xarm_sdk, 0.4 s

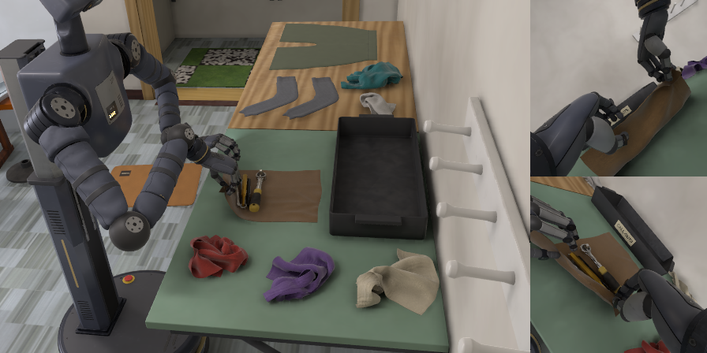R 424 -27 86, 0 0 -100, 93 37 0, 0, tips 18 50 120, 16 62 126, 4 54 124, -12 52 122, -27 54 109. L 404 129 68, 74 -19 -65, -63 16 -76, 28, tips 16 -28 123, 21 -69 125, 4 -72 125, -13 -68 122, -28 -70 109. Base. Camera 801 -1345 1019, -16 82 -55, 99 15 -6
right.set_servo_cartesian([424.5, -27.0, 85.8, -179.9, 0.0, 111.9])
right.set_gripper_position(0)
right.move_thumb(18.2, 49.8, 119.9)
right.move_index(15.9, 62.0, 125.8)
right.move_middle(4.5, 54.2, 123.8)
right.move_ring(-12.5, 52.1, 122.0)
right.move_little(-27.3, 54.2, 109.4)
left.set_servo_cartesian([403.6, 129.4, 67.8, -130.3, -0.2, -104.6])
left.set_gripper_position(245)
left.move_thumb(15.6, -28.1, 123.4)
left.move_index(21.1, -69.0, 124.8)
left.move_middle(3.9, -72.5, 124.7)
left.move_ring(-12.5, -68.5, 121.7)
left.move_little(-27.9, -70.4, 109.2)
base.move(0.0, 0.0, 0.0)

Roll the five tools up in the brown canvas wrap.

right.set_servo_cartesian([424.4, -27.1, 86.0, -179.9, 0.0, 111.9])
right.move_thumb(20.1, 73.1, 105.9)
right.move_index(19.3, 37.8, 115.7)
right.move_middle(5.0, 46.8, 119.9)
right.move_ring(-12.5, 52.9, 122.0)
right.move_little(-27.2, 54.2, 109.4)
left.set_servo_cartesian([400.0, 142.0, 68.9, -130.2, -0.1, -104.6])
left.set_gripper_position(182)
left.move_thumb(15.9, -32.8, 123.1)
left.move_index(21.1, -64.0, 124.6)
left.move_middle(3.9, -68.9, 124.6)
left.move_ring(-12.5, -64.0, 121.7)
left.move_little(-28.0, -65.1, 109.2)
base.move(-0.1, 0.0, 0.0)
